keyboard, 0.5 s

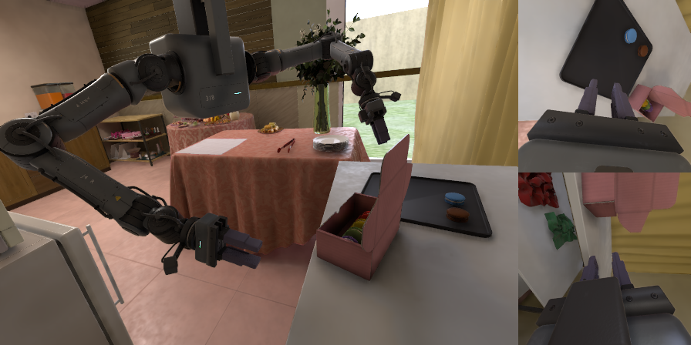R -45 320 374, 92 18 -36, 20 -98 4, 28. L 392 231 771, 16 85 -50, -21 -47 -86, 28. Base. Camera 1184, -4 37 93, 99 11 0

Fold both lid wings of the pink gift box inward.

R> d25 r16 s18 k13 q15 L> a3 f1 s24 k2 e19 l8
